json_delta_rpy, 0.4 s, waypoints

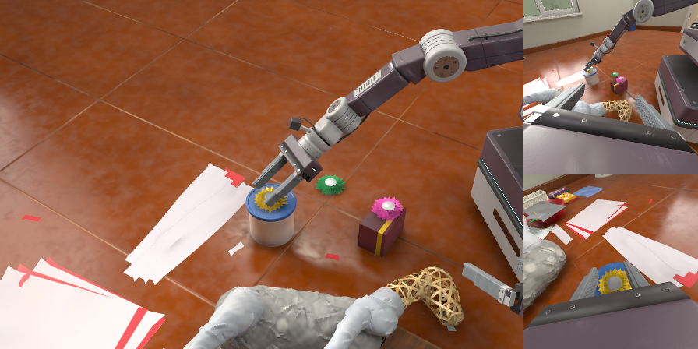R 751 -193 148, 77 20 -61, 25 -97 0, 56. L 411 271 342, 26 -89 -39, -94 -14 -31, 110. Camera 905 930 1287, -10 -72 -69, -98 17 -4

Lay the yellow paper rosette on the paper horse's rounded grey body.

{"right": {"position": {"x": -5.8, "y": -2.4, "z": -16.9}, "rotation": {"roll": 0.0, "pitch": -0.3, "yaw": -0.2}}, "left": {"position": {"x": -0.4, "y": -0.2, "z": 0.4}}}
